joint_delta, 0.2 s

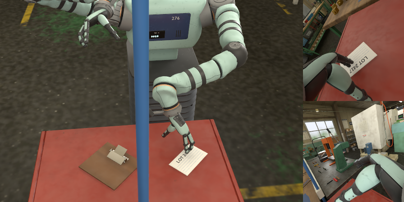R joints 134 94 -88 142 -161 112 -57, 478 -252 407, 84 30 -46, 39 -92 11, 81, tips 13 -10 103, 18 89 104, 3 90 105. L joints 94 17 -80 70 101 -115 162, 559 -26 36, -8 -16 -98, -64 -75 17, 81, tips 13 10 103, 18 -89 104, 3 -89 105. Torso joints 199. Camera 1402 -209 909, -78 9 -63, 11 99 0

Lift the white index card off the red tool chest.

R500500500501500499500500 L563475429429535480525500t500500500i500500500m500500500
